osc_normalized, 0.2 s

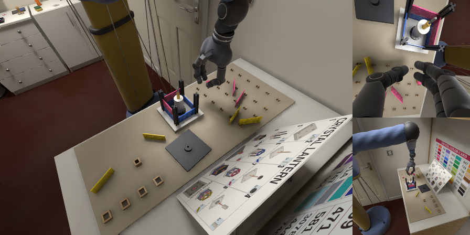R 711 -214 1033, -21 -2 -98, -96 21 20, 13, tips 0 -18 177, 15 17 178, -15 17 178. Base. Camera 952 -676 1472, -41 45 -79, 80 60 -7

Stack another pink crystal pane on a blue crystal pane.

[0.232, 0.166, -0.100, 0.298, -0.058, 0.104, 0.84, 0.000, 0.000, 0.000, 0.000, 0.000, 0.000, 0.000, 0.000, 0.000, 0.000, 0.000, 0.000]
